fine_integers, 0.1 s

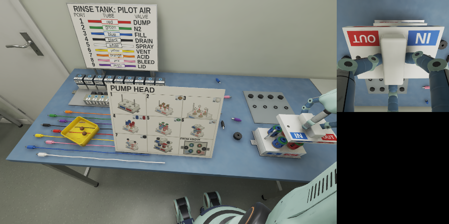R 226 -349 187, 0 -1 -100, 69 72 -1, 48, tips 0 -25 146, 24 14 146, -38 22 146. Base. Head -10 53. Camera 49 197 610, 59 -11 -80, -17 -98 0
22555,-34860,18708,11737,29108,-134,4818,0,-2479,14570,2366,1373,14594,-3803,2239,14615,0,0,0,-1759,9264

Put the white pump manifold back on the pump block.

23330,-33363,18408,11736,29117,-15,3364,0,435,12965,-1166,-886,11994,54,-81,12829,3,-11,0,-1765,9261
